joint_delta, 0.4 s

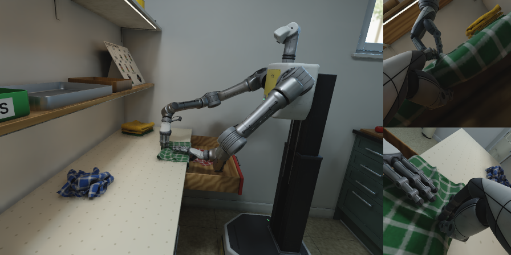R joints 54 28 -54 66 92 -61 -60, 700 -83 833, 2 3 -100, 0 100 3, 0, tips 18 45 133, 25 59 135, 6 57 135, -11 53 132. L joints 44 17 -107 74 -41 -73 129, 576 -51 748, 62 -14 -77, -75 17 -64, 89, tips 20 -55 130, 29 -155 105, 5 -165 110, -19 -157 105. Torso joints 801. Base. Camera 514 1200 1313, 2 -96 -26, -100 -4 7

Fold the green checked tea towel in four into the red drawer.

Rt500506498i499494498m500497499r500500500 L499499498490475489514500t500500500i500500500m500500500r500501500 B500500500
